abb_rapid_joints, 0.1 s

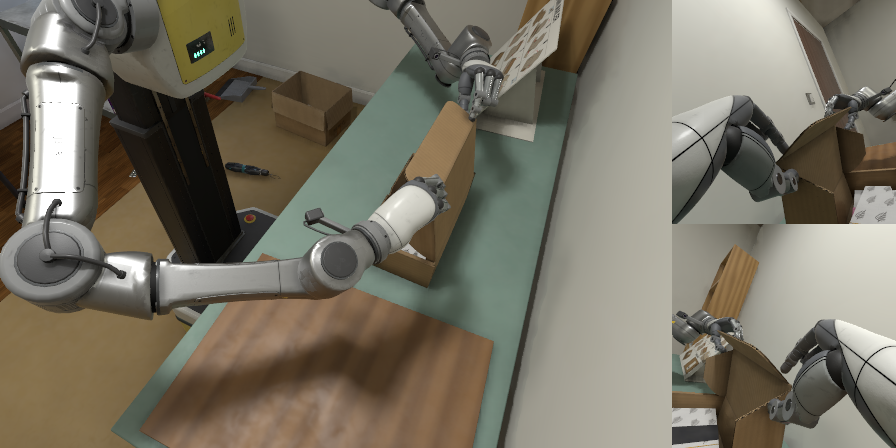R joints 40 60 -58 94 1 28 79, 652 -141 1025, 17 76 -62, 45 50 74, 23, tips 14 24 133, 17 79 135, 7 47 78, -11 43 70. L joints 42 58 -59 92 1 30 79, 657 130 1026, 15 -77 -62, -43 51 -74, 12, tips 15 -30 132, 18 -70 133, 7 -47 76, -11 -44 68. Torso joints 752. Base. Camera 726 -633 1525, -29 58 -76, 90 44 0
T_ROB_R: MoveAbsJ [40.0,59.6,-57.8,94.2,0.7,27.6,78.5], vmax, fine, tool0;
T_ROB_R: g_MoveTo 22.9;
T_ROB_R: Set_thumb [14.3,24.0,133.4];
T_ROB_R: Set_index [17.0,79.3,135.2];
T_ROB_R: Set_middle [7.0,46.8,78.0];
T_ROB_R: Set_ring [-10.8,43.4,69.5];
T_ROB_L: MoveAbsJ [42.1,58.1,-59.4,91.9,0.6,29.7,78.8], vmax, fine, tool0;
T_ROB_L: g_MoveTo 12.0;
T_ROB_L: Set_thumb [15.4,-30.4,132.3];
T_ROB_L: Set_index [17.8,-70.4,133.4];
T_ROB_L: Set_middle [6.5,-46.9,75.8];
T_ROB_L: Set_ring [-10.6,-43.6,67.9];
Set_torso [752.2];
Set_base [0.0,0.0,0.0];

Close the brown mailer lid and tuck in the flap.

T_ROB_R: MoveAbsJ [32.6,55.5,-50.3,97.2,3.3,22.9,75.1], vmax, fine, tool0;
T_ROB_R: g_MoveTo 42.7;
T_ROB_R: Set_thumb [11.8,9.8,133.7];
T_ROB_R: Set_index [16.0,89.1,135.4];
T_ROB_R: Set_middle [7.0,47.0,80.3];
T_ROB_R: Set_ring [-10.9,43.6,71.1];
T_ROB_L: MoveAbsJ [35.3,54.7,-52.6,95.0,3.4,24.9,75.8], vmax, fine, tool0;
T_ROB_L: g_MoveTo 40.7;
T_ROB_L: Set_thumb [12.5,-12.6,134.2];
T_ROB_L: Set_index [16.1,-88.8,135.3];
T_ROB_L: Set_middle [6.6,-47.0,79.1];
T_ROB_L: Set_ring [-10.6,-43.7,71.7];
